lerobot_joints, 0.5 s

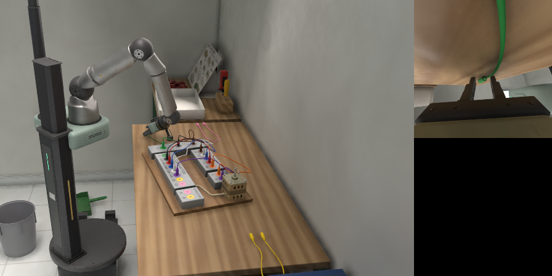R joints 69 49 15 117 19 59 20, 285 -192 875, 2 77 -63, -100 2 0, 33. Torso joints 579. Base. Camera -1100 -1624 1805, 72 54 -43, 62 -78 5
{"j1.pos": 69.0, "j2.pos": 49.3, "j3.pos": 14.6, "j4.pos": 116.9, "j5.pos": 18.9, "j6.pos": 59.3, "j7.pos": 19.9, "grip.pos": 30, "t1.pos": 578.9, "forward.pos": 0.0, "left.pos": 0.0, "turn_left.pos": 0.0}

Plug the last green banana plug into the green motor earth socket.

{"j1.pos": 68.8, "j2.pos": 49.7, "j3.pos": 14.5, "j4.pos": 117.1, "j5.pos": 18.9, "j6.pos": 58.4, "j7.pos": 20.0, "grip.pos": 0, "t1.pos": 577.8, "forward.pos": 0.0, "left.pos": -0.1, "turn_left.pos": 0.0}
